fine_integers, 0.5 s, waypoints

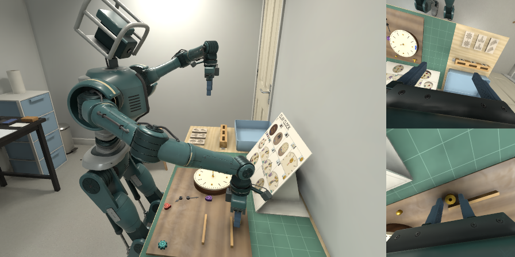R 559 -299 829, 0 0 -100, -14 -99 0, 37. L 419 225 1158, 0 0 -100, 0 100 0, 110. Base. Camera 490 -903 1420, -13 91 -39, 99 14 -1
55868,-29942,82884,31330,-2151,34,3712,41939,22528,115806,11,-31368,65,11000,0,0,0

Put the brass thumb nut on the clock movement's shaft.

55915,-29933,82970,31320,-1864,7,1712,41958,22533,115827,12,-31368,66,11000,-10,-10,-1
